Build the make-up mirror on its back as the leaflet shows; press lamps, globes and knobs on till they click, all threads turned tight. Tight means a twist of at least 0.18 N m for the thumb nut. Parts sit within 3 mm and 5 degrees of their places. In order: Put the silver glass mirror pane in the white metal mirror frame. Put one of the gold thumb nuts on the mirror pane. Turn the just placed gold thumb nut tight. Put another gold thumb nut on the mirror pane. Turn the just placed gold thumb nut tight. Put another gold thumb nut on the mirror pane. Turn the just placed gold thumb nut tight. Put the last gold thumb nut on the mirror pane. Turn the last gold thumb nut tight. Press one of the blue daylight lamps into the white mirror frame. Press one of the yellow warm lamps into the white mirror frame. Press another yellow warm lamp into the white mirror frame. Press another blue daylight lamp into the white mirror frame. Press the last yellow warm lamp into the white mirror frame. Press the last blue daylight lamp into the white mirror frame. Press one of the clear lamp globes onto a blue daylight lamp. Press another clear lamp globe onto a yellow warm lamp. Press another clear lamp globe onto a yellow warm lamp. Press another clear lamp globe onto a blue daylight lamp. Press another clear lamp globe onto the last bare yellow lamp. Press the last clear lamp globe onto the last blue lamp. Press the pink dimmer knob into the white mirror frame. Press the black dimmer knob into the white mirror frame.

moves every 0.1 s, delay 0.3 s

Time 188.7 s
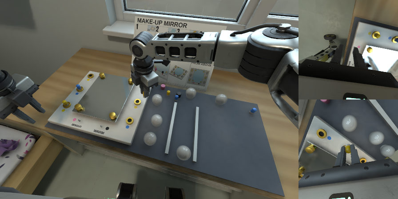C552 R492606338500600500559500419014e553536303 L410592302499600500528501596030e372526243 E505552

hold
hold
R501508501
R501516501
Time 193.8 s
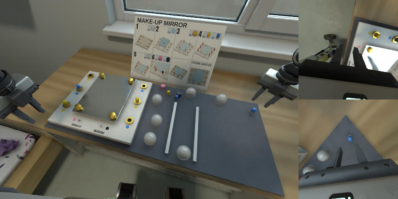C552 R616607328500600500569500427036e624531259 L410591302499600500528501596030e372526243 E505552

R500515500
R500530500
R500530500
R500521500
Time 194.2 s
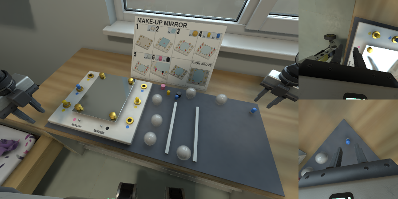C552 R617608328500600501569500427036e625531259 L410592302499600500528501596030e372526243 E505552

R499514500
R500511500
R500506500
hold
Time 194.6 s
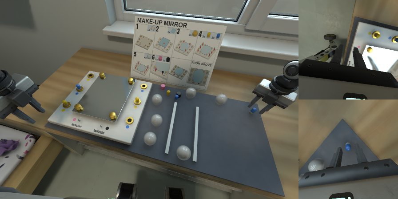C552 R617620328500600500569500427036e623536262 L410592302499600500528501596030e372526243 E505552

hold
hold
R500500500500500501464
hold
hold
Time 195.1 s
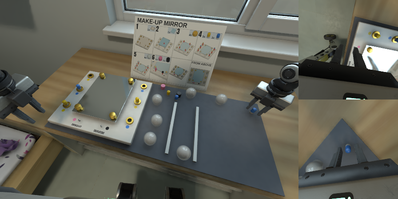C552 R617621328500600500569500427036e623536262 L410592302499600500528501596030e372526243 E505552

hold
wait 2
R496486499500499499500
R490472499500498499500
R476466498500497500500e504485494
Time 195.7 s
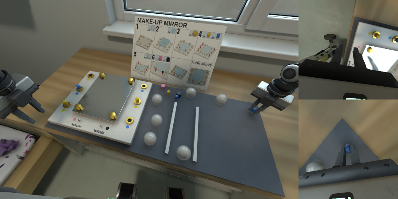C552 R617621328500600500569501427014e623536262 L410592302499600500528501596030e372526243 E505552

R462469496499496501500e501485500
R453476495499495500500
R449484495500495500500
R446492495500495500500
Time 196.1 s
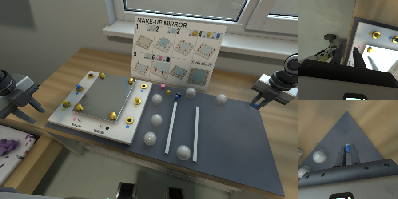C552 R607609327500600501572500430014e624531260 L410591302499600500528501596030e372526243 E505552

R445497494499495501500
R445500494499495501500
R445500494500495500500e484500525
R445500494500495500500e481498527
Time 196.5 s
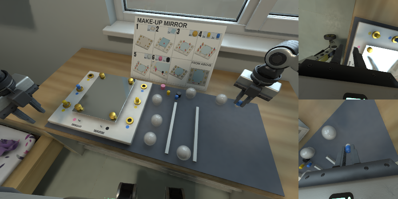C552 R584604324500600500577500436014e621530266 L410592302499600500528501596030e372526243 E505552

R446500495500495501500e478499528
R446501494500495501500
R445500494500496500500
R445500494500496500500
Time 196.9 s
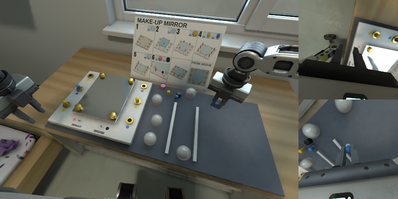C552 R560604322500600500581500442014e613530277 L410592302499600500528501596030e372526243 E505552

R445500495500495501500e464503528
R445500495500495501500e462502526
R445500494500495500500e460502524
R446500494500495500500e456502522
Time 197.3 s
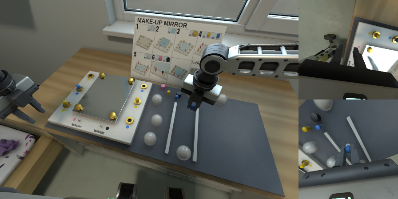C552 R540604320501600500585500447014e603531287 L410592302499600500528501596030e372526243 E505552

R446499494500495501500
R445500495501495501500
R445501494501495500500
R446503494500496500500
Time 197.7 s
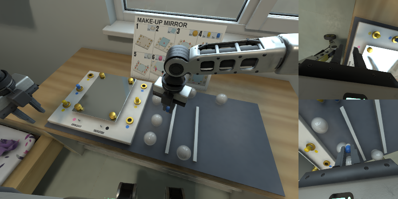C552 R516604317501600500588499453014e585531297 L410591302499600500528501596030e372526243 E505552

R448505495500496501500e452507504
R457510496500496501500e457506501
R468512497501496500500e469507498
R483509498
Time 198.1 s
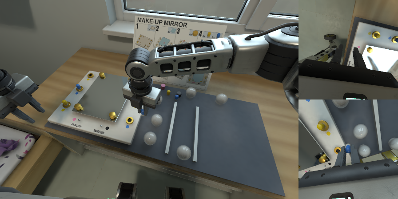C552 R490605314500600500592500460014e559535303 L410591302499600500528501596030e372526243 E505552

hold
hold
hold
R500507500
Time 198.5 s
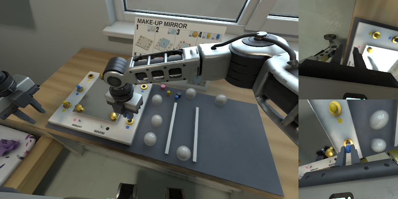C552 R481610313500600501593500463014e550538302 L410592302499600500528501596030e372526243 E505552

R500515501
R500516500
R500512500
R500511500
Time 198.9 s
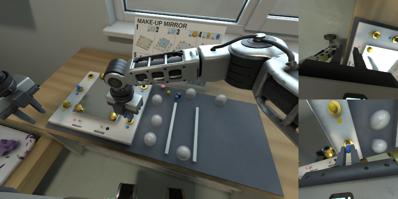C552 R481613313500600500593500463014e550540302 L410592302499600500528501596030e372526243 E505552

R500511500
R501512500
hold
hold
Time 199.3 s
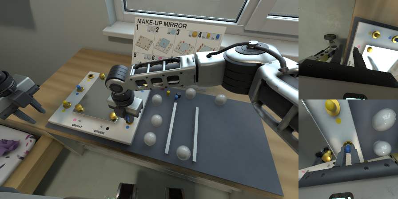C552 R481616314500600501593500463014e549542302 L410592303499600500528500596030e371526243 E505552

hold
R500506500
R500501500
R500498500
R500496500
hold
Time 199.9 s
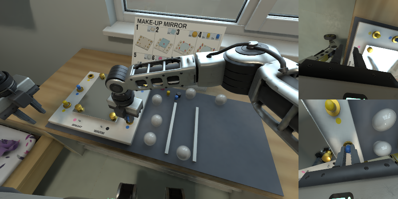C552 R481616314500600501593500463014e549542302 L410592302499600500528501596030e372526243 E505552

hold
R500496500500500500516
hold
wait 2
R502494500 L506501505500501500506
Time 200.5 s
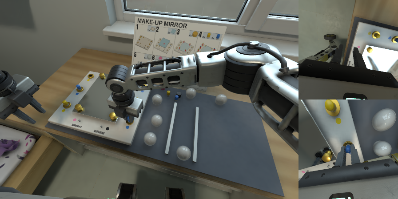C552 R481615313500600501593500463030e550542301 L410592302499600500528501596030e372526243 E505552

R504481499e505486503 L518501514500502500500
R514473497 L529501523500503500500
R531474494 L537501530500505500500
R545478491 L542501533500506500500
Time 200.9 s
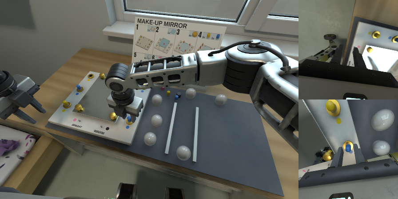C552 R482612314500600501593500463030e551539302 L412592304499600500529501596036e372529247 E505552

R551483490499500500500 L544502534501505500500e523523551
R552488489 L544504534501505500500e527517549
R553490488 L543505534500506500500e532517547
R554492488 L543506534500505500500
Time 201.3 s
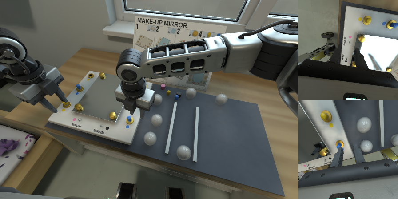C552 R493602311500600501593500463030e563533303 L426592315500600499535501594036e377538263 E505552

R554493488e552491477 L543507533500505500500
R553494488e549492473 L543509533501506500500
R553494489e548494468 L542510533501506500500
R554495489e546496463 L542513533501505499500
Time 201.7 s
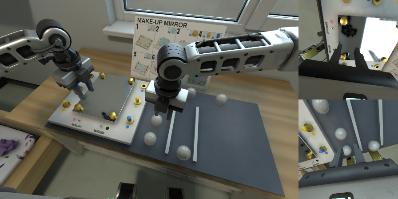C552 R516597306500600501593501463030e586529297 L444594330500600499542501591036e390546283 E505552

R554496489e546497457 L541516533501505499500
R554497488e541498453 L535520528500505500500
R554497489e537499449 L526523521501504500500
R553497489e531501447 L516519513501503500500
